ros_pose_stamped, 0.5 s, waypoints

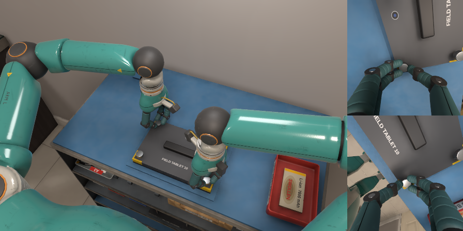R 354 -100 54, -1 0 -100, 88 -47 -1, 8, tips 0 -13 145, 12 12 146, -12 13 146. L 471 97 54, 1 0 -100, -96 28 -1, 8, tips 0 13 145, 12 -13 147, -12 -12 146. Base. Camera 64 -163 700, 55 27 -79, 41 -91 -4
right_pose: {position: {x: 0.3536, y: -0.0999, z: 0.0543}, orientation: {x: -0.857, y: -0.515, z: 0.004, w: 0.001}}
right_gripper: {position: 0.0081}
right_thumb: {thumb_x: 0.0000, thumb_y: -0.0126, thumb_z: 0.1446}
right_index: {index_x: 0.0115, index_y: 0.0122, index_z: 0.1462}
right_middle: {middle_x: -0.0115, middle_y: 0.0130, middle_z: 0.1461}
left_pose: {position: {x: 0.4705, y: 0.0971, z: 0.0538}, orientation: {x: -0.599, y: 0.801, z: -0.001, w: 0.003}}
left_gripper: {position: 0.0083}
left_thumb: {thumb_x: 0.0000, thumb_y: 0.0127, thumb_z: 0.1445}
left_index: {index_x: 0.0115, index_y: -0.0133, index_z: 0.1466}
left_middle: {middle_x: -0.0115, middle_y: -0.0120, middle_z: 0.1457}
base: {forward: 0.0000, left: 0.0000, turn_left: 0.000}

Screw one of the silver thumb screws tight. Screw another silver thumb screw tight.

right_pose: {position: {x: 0.3549, y: -0.0986, z: 0.0541}, orientation: {x: -0.989, y: -0.151, z: 0.002, w: -0.001}}
right_gripper: {position: 0.0000}
right_thumb: {thumb_x: 0.0000, thumb_y: 0.0014, thumb_z: 0.1379}
right_index: {index_x: 0.0115, index_y: 0.0020, index_z: 0.1416}
right_middle: {middle_x: -0.0115, middle_y: 0.0017, middle_z: 0.1416}
left_pose: {position: {x: 0.4719, y: 0.0985, z: 0.0538}, orientation: {x: -0.252, y: 0.968, z: -0.002, w: 0.003}}
left_gripper: {position: 0.0000}
left_thumb: {thumb_x: 0.0000, thumb_y: 0.0037, thumb_z: 0.1405}
left_index: {index_x: 0.0115, index_y: -0.0033, index_z: 0.1426}
left_middle: {middle_x: -0.0115, middle_y: -0.0070, middle_z: 0.1437}
base: {forward: 0.0000, left: 0.0001, turn_left: 0.000}
